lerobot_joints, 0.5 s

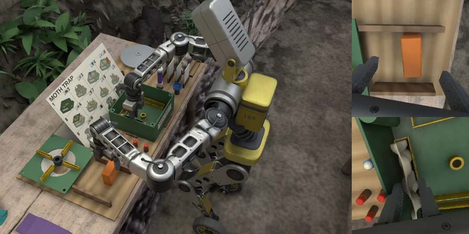R joints 92 -12 -99 65 -82 77 75, 427 150 110, 0 10 -100, 1 -100 -10, 24. L joints 111 79 -112 102 -86 87 -80, 398 421 145, 1 0 -100, -98 20 -1, 96. Torso joints 349. Base. Camera -113 1003 1289, 24 -60 -76, -92 -40 3
{"right_j1.pos": 92.5, "right_j2.pos": -11.6, "right_j3.pos": -98.7, "right_j4.pos": 64.7, "right_j5.pos": -82.3, "right_j6.pos": 77.3, "right_j7.pos": 75.0, "right_grip.pos": 22, "left_j1.pos": 111.5, "left_j2.pos": 79.0, "left_j3.pos": -112.5, "left_j4.pos": 101.8, "left_j5.pos": -86.3, "left_j6.pos": 87.5, "left_j7.pos": -79.8, "left_grip.pos": 87, "t1.pos": 348.7, "forward.pos": 0.0, "left.pos": 0.0, "turn_left.pos": 0.0}

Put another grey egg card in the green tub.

{"right_j1.pos": 99.4, "right_j2.pos": -1.8, "right_j3.pos": -94.0, "right_j4.pos": 76.5, "right_j5.pos": -78.8, "right_j6.pos": 82.9, "right_j7.pos": 71.6, "right_grip.pos": 22, "left_j1.pos": 111.5, "left_j2.pos": 79.0, "left_j3.pos": -112.5, "left_j4.pos": 101.8, "left_j5.pos": -86.3, "left_j6.pos": 87.5, "left_j7.pos": -79.8, "left_grip.pos": 87, "t1.pos": 348.7, "forward.pos": 0.0, "left.pos": 0.0, "turn_left.pos": 0.0}
